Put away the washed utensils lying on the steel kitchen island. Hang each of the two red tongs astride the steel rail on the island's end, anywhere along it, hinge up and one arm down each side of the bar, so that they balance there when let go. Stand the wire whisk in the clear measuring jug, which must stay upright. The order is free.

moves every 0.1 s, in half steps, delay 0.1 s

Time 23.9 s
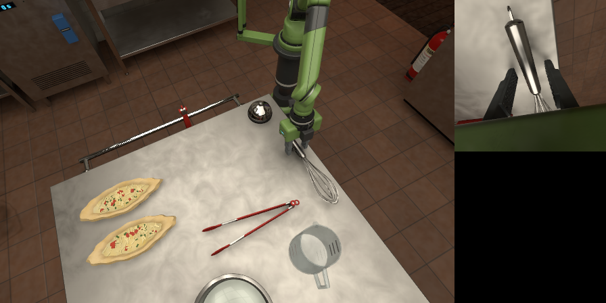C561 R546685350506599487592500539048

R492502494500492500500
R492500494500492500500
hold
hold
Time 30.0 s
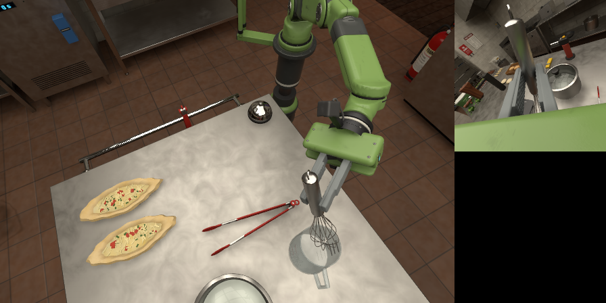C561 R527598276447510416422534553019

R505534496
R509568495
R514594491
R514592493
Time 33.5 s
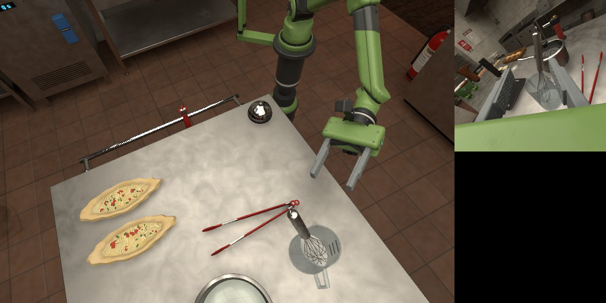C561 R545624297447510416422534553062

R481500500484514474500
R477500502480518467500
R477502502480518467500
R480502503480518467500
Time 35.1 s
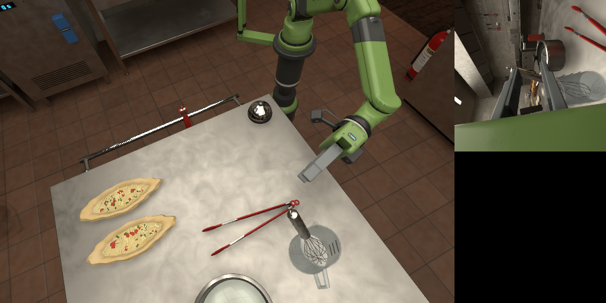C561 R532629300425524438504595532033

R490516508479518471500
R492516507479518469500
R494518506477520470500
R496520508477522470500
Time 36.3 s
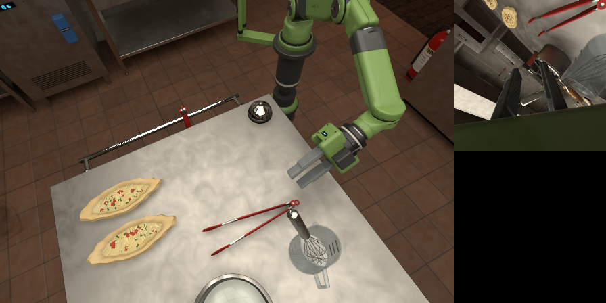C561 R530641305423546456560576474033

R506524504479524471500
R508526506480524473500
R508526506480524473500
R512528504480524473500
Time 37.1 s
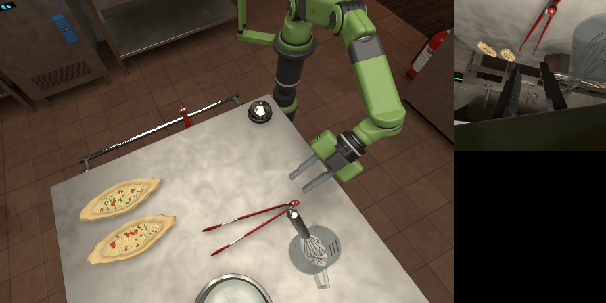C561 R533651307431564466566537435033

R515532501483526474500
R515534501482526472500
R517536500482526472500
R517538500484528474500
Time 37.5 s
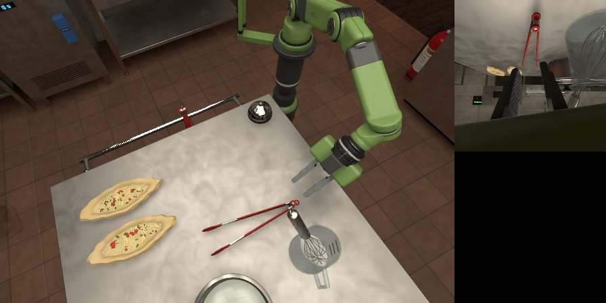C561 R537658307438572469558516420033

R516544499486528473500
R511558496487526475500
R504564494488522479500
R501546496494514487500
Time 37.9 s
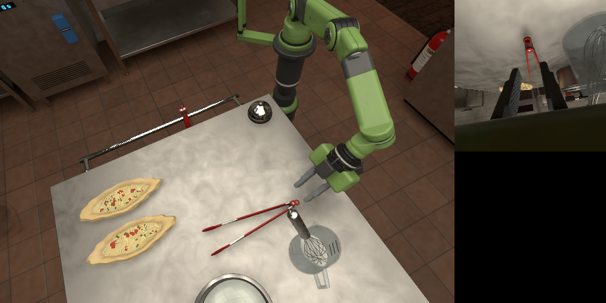C561 R539668307446580473543499410033

R499518498
hold
hold
R487520494
R475538488
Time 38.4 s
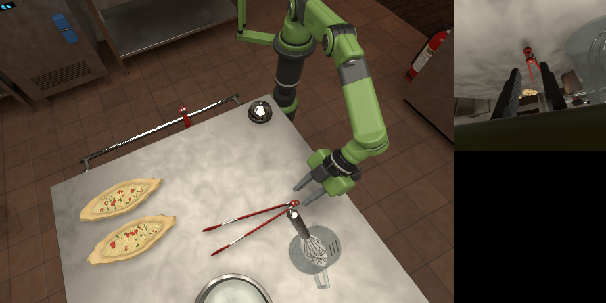C561 R539672306448581473539495408033

R468548486
R474538486
R479532488
R482526489
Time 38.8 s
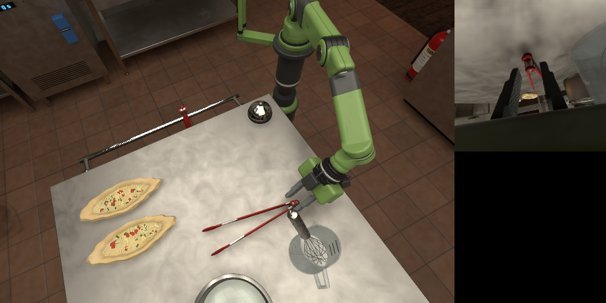C561 R534680304448581474539495408033

R490516495
hold
hold
R500500500498500501467
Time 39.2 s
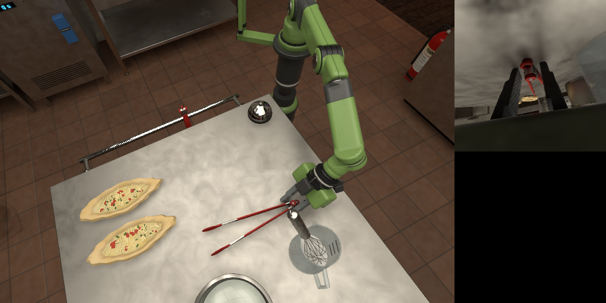C561 R532683303448581474539495408033

hold
hold
hold
hold
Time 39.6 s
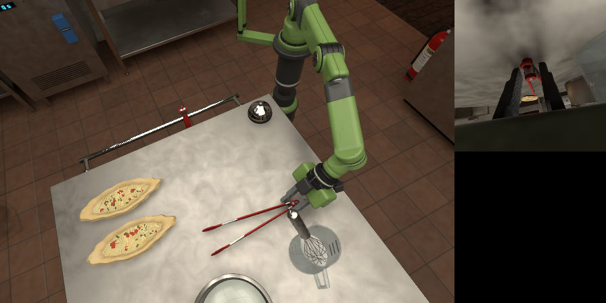C561 R532683303447581473539495408025

hold
R502494499502498499500
R502462499504494501500
R501430502510488503500
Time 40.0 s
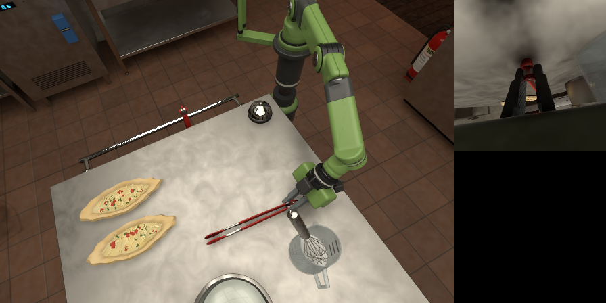C561 R532683303448581473539495408016

R500420506515480507500
R498436513520472510500
R496450518523468511500
R493456522525468510500
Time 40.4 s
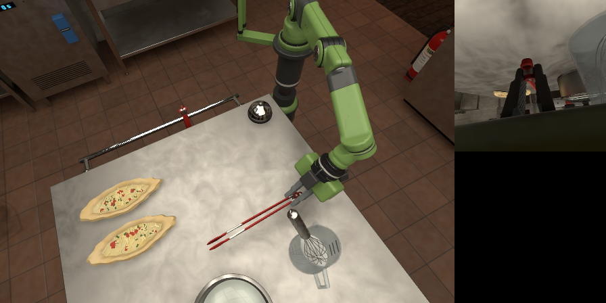C561 R532669304449582474554507416016

R491464529525470510500
R488468532523470511500
R486470539524470513500
R484472544525470512500
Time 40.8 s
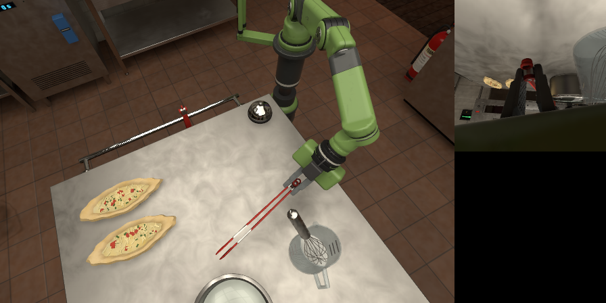C561 R530663309449582477568522430016

R481470549525470510500
R478470552523470511500
R475468557523470511500
R470466561525470510500
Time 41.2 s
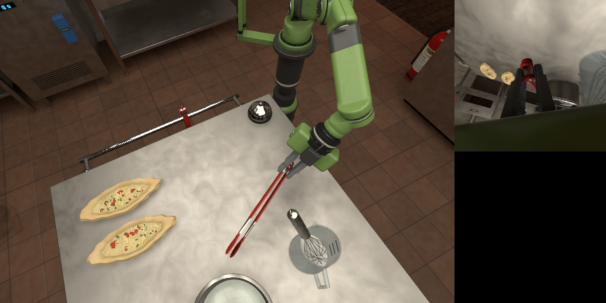C561 R527657319447582479579538452016

R467462564525470510500
R465462565525470510500
R467460564525470510500
R465458565525470510500
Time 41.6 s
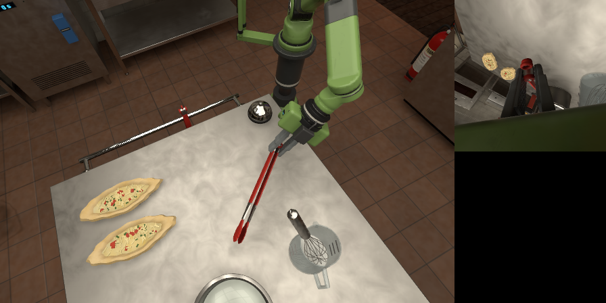C561 R520649333446582482584551480016

R464456566523470511500
R463458564523470511500
R460456563525470510500
R460456563525470510500
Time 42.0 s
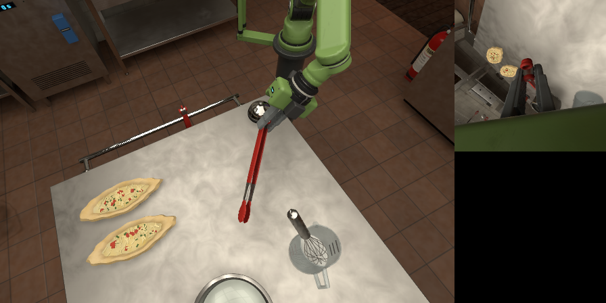C561 R513641346444581484581558508016

R458454563523470511500
R457454564523468511500
R456456562525468510500
R455458560525470510500
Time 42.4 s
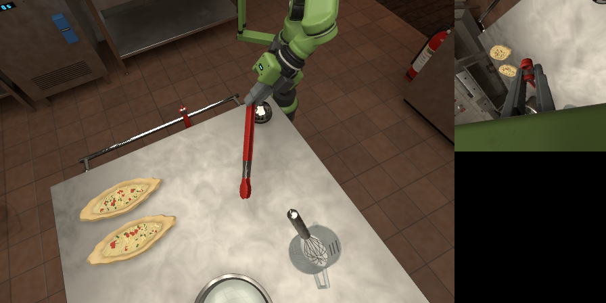C561 R505633357442580485574559532016

R452456563523470511500
R452458561523470511500
R450462562525470510500
R450468558525470510500
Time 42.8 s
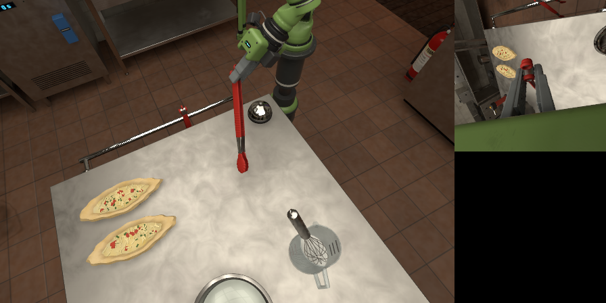C561 R496624370440579486560556557016

R448472558523468511500
R448476558523468511500
R451482555522470509500
R453486553525470510500
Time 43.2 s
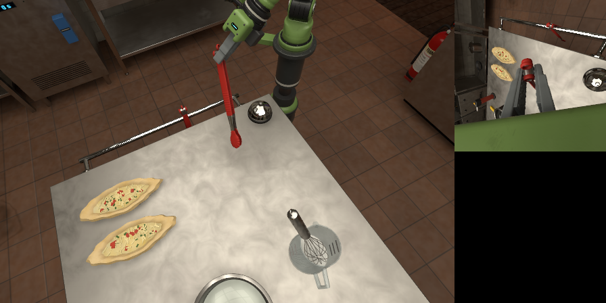C561 R486619381438577485541548577016

R455490547525468510500
R459494542525468510500
R463498538525470510500
R467500533523470511500
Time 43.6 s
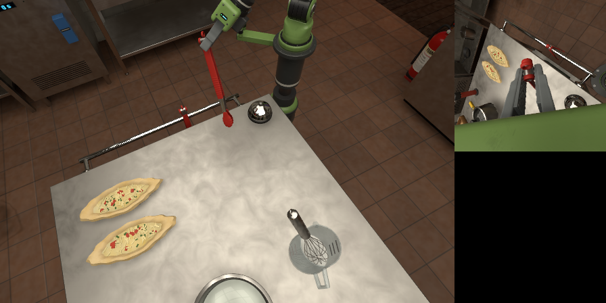C561 R477617391436575485520536591016

R469504528523468511500
R473506524524468509500
R478508521524468509500
R482508515524468509500
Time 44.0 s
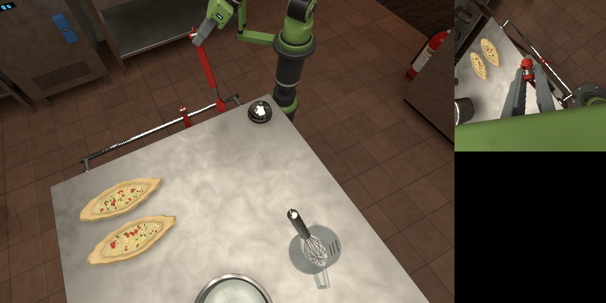C561 R470618397434573483497520598016

R485512512525468510500
R489514506522472509500
R494508502515482505500
R498502501
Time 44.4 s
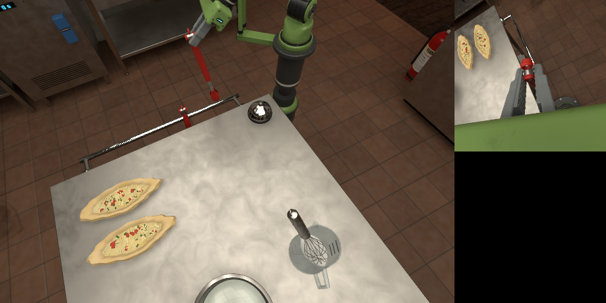C561 R467620399433572481473501596016

hold
R500500500500500500500
hold
R500500500500500500508
hold
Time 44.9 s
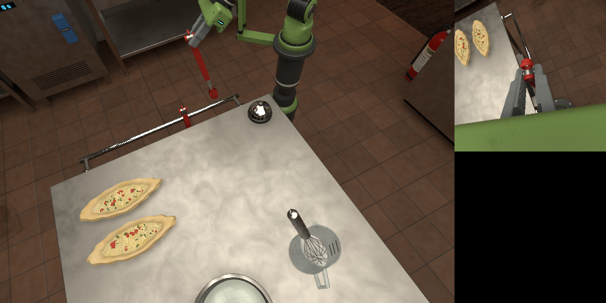C561 R467620400433572481472500596016

hold
hold
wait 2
R501536502
R501574502
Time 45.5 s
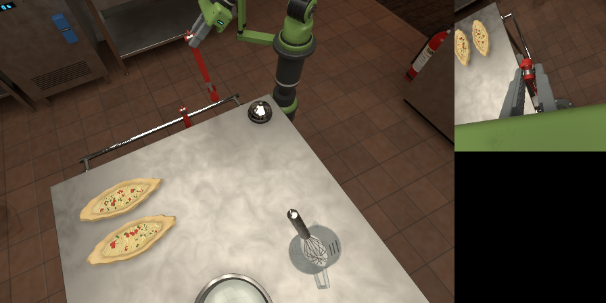C561 R467620400433572481472500596018

R501600502
R500600500
R500590500499500503500
R500576500499500504500
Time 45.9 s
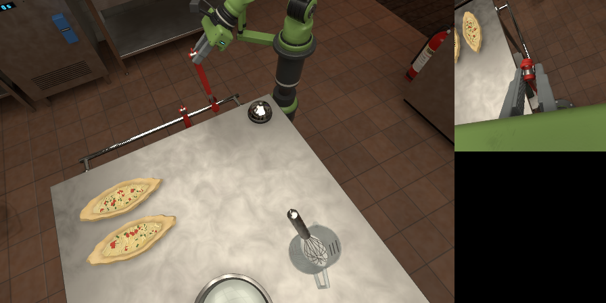C561 R467637400433572481472500596019

R500564500498500507500
R500560500496500508500
R498564501497500510500
R498568501497500510500
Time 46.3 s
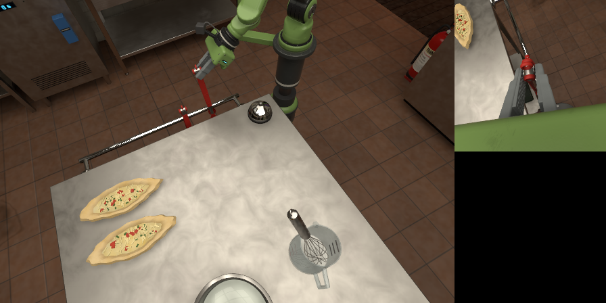C561 R466651400430569480472499596019

R497580499496500512500
R499588496495500515500
R501584496496498512500
R501572497
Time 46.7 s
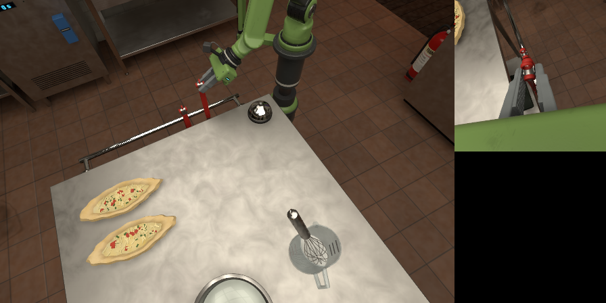C561 R466667400424562479472499596019

R500558500499500503500
R500544500
R501526502
R501512502
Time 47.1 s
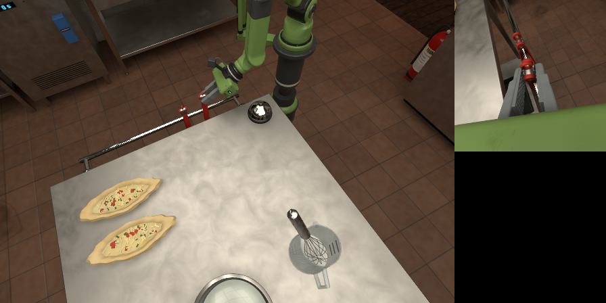C561 R466679400422559477472500596020

hold
R501504502501500497500
hold
hold
hold
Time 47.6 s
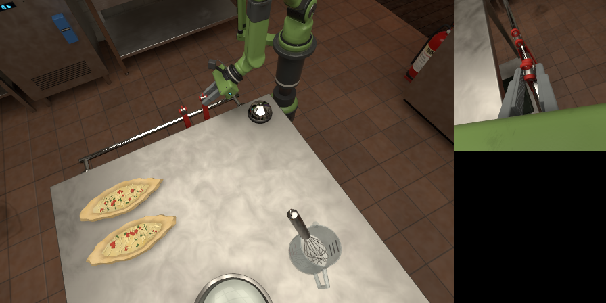C561 R466680400423559477471500596020

R500504500502500499528
hold
hold
hold
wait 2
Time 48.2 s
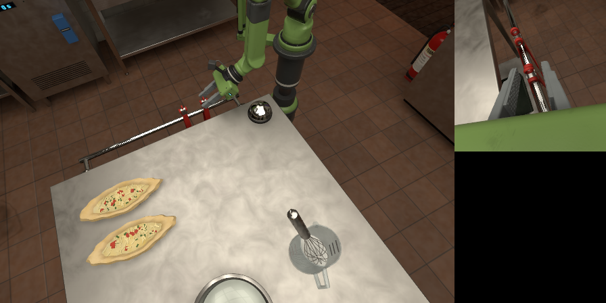C561 R466681400423559477471499596048

R508486504
R524466509
R536444511
R537428510
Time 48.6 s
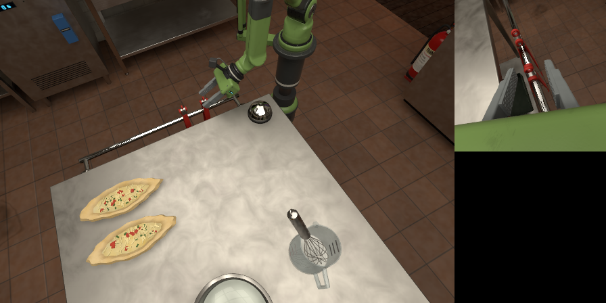C561 R468678400423559477471499596048

R532418508
R526416508
R517436505
R508466504
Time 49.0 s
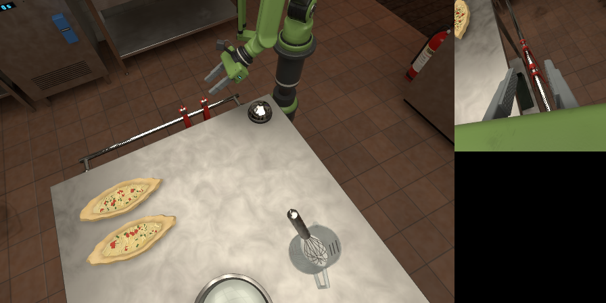C561 R475663402423559477471500596048

R502492499
hold
hold
hold
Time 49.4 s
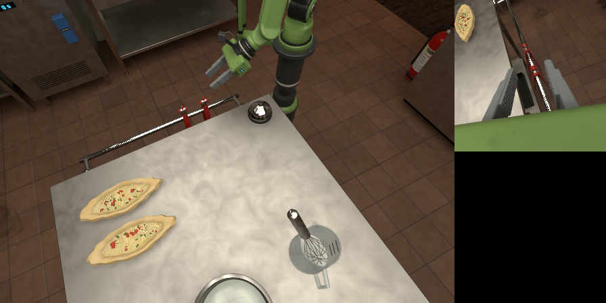C561 R476658402423560477472499596048

hold
hold
hold
hold
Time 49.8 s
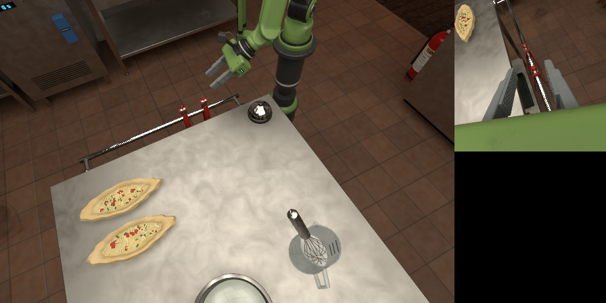C561 R476658402423559477472499596048

hold
hold
hold
hold
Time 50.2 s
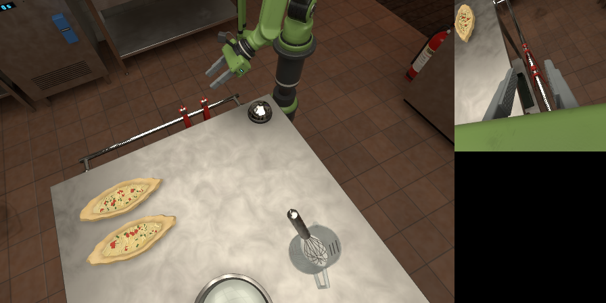C561 R476658402423559477472499596048

done
